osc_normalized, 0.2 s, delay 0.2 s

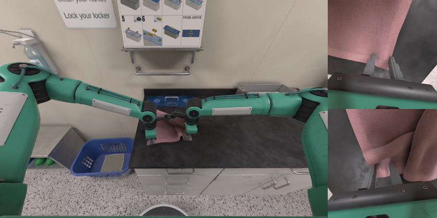R 506 -131 16, 1 1 -100, 100 -1 1, 31. L 478 67 16, 1 0 -100, -99 -16 -1, 30. Base. Head 0 41. Camera 138 0 538, 75 0 -66, 0 -100 0

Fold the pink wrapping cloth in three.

[0.000, 0.000, 0.000, 0.000, 0.000, 0.000, 0.55, 0.000, 0.000, 0.000, 0.000, 0.000, 0.000, 0.54, 0.000, 0.000, 0.000, 0.000, 0.000]
